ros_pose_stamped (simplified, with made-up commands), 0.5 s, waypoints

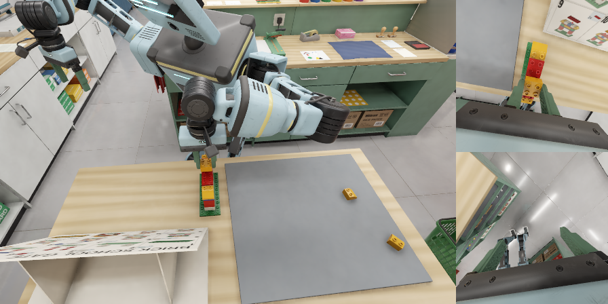R 434 -313 220, 0 0 -100, 0 -100 0, 110. L 473 251 152, 1 0 -100, 56 -83 0, 31. Base. Camera 789 495 625, -60 -33 -73, -49 87 0
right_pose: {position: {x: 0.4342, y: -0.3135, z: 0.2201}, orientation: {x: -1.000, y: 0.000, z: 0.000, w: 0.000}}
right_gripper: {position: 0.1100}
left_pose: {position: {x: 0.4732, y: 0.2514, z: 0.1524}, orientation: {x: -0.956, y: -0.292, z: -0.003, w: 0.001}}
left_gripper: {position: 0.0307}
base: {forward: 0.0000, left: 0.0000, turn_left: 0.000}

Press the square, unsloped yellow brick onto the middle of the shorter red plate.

right_pose: {position: {x: 0.4342, y: -0.3134, z: 0.2201}, orientation: {x: -1.000, y: 0.000, z: 0.000, w: 0.000}}
left_pose: {position: {x: 0.4728, y: 0.2529, z: 0.1416}, orientation: {x: -0.956, y: -0.292, z: -0.003, w: 0.001}}
left_gripper: {position: 0.0006}
base: {forward: 0.0000, left: -0.0001, turn_left: 0.000}
